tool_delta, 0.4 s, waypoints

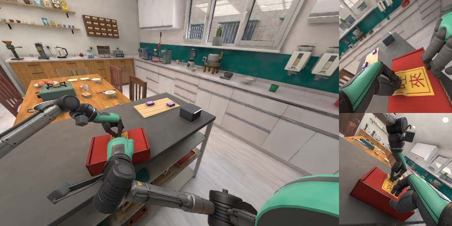R -167 365 275, -16 89 42, -30 -45 84, 14, tips 15 32 125, 23 61 125, 6 61 125, -10 40 66, -22 39 60. L -220 374 389, 10 99 0, -75 7 -66, 0, tips 16 -44 124, 24 -50 125, 7 -48 124, -10 -43 56, -22 -42 51. Base. Head -25 25. Camera 462, 3 53 85, 100 -6 0

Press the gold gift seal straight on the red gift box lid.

R499472512475500500499t500500500m500500500r500500500l500500500 L500501509499501500500t501485495i497507497m499506498r500500500l500500500 B500500500
